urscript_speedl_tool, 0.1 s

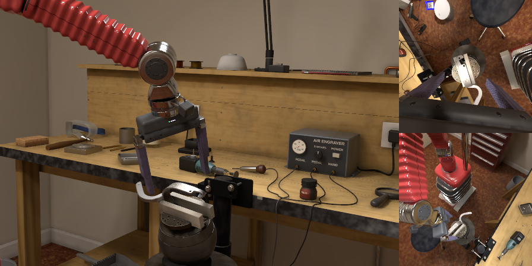R -41 270 1050, 16 95 28, -88 27 -40, 128. Camera 510, 0 16 99, 100 -3 0

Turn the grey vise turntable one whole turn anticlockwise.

speedl(in_tool([0.003, -0.006, 0.134, 0.00, 0.00, 0.00]), a=5)
rq_move(1)
